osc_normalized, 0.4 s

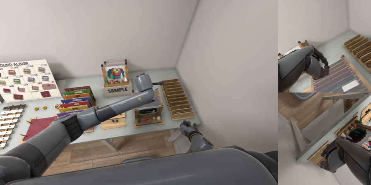R 300 -360 107, 56 -72 -40, 41 66 -63, 15, tips 16 31 123, 25 63 124, 6 62 124, -13 40 66. L 542 -120 195, -4 -17 -99, -100 -3 4, 2, tips 16 -33 123, 25 -59 124, 6 -44 64, -14 -42 56. Base. Head -8 55. Camera 121 -10 776, 57 -8 -82, -14 -99 0

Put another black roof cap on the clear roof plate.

[0.000, 0.000, 0.000, 0.000, 0.000, 0.000, 0.69, 0.000, 0.000, 0.000, 0.000, 0.000, 0.000, 0.000, 0.000, 0.000, 0.000, 0.000, 0.000, 0.129, -0.326, -0.007, -0.002, 0.010, -0.429, 1.00, 0.000, 0.000, 0.000, 0.000, 0.000, 0.000, 0.000, 0.000, 0.000, 0.000, 0.000, 0.000, 0.000, 0.000, 0.000, 0.000, 0.000]
